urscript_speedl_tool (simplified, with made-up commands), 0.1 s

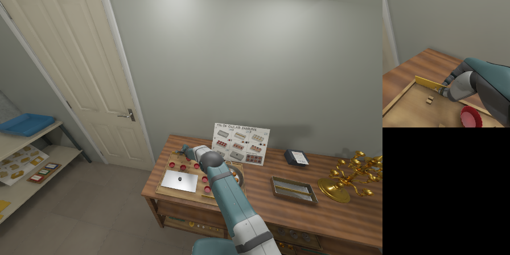R -88 844 709, -46 88 15, 20 -7 98, 0, tips 15 40 123, 16 55 124, 7 44 66. Base. Camera 890, 0 63 78, 100 0 0

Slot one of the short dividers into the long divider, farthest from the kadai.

speedl(in_tool([0.034, -0.005, -0.058, 0.00, 0.00, 0.00]), a=5)
rq_move(255)
set_thumb([0.000, 0.000, 0.000])
set_index([0.000, 0.000, 0.000])
set_middle([0.000, 0.000, 0.000])
set_base([0.000, 0.000, 0.00])
